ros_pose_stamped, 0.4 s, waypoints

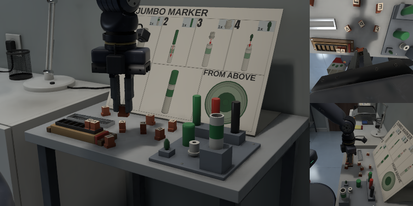R 448 129 86, -1 0 -100, 69 -72 -1, 15. Base. Camera 58 -608 345, 51 81 -29, 84 -54 -2
pose: {position: {x: 0.4481, y: 0.1286, z: 0.0863}, orientation: {x: -0.928, y: -0.372, z: 0.003, w: 0.003}}
gripper: {position: 0.0147}
base: {forward: 0.0000, left: 0.0000, turn_left: 0.000}

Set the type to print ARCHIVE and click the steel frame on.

pose: {position: {x: 0.4299, y: 0.1585, z: 0.0872}, orientation: {x: -0.998, y: -0.056, z: 0.003, w: 0.002}}
gripper: {position: 0.0077}
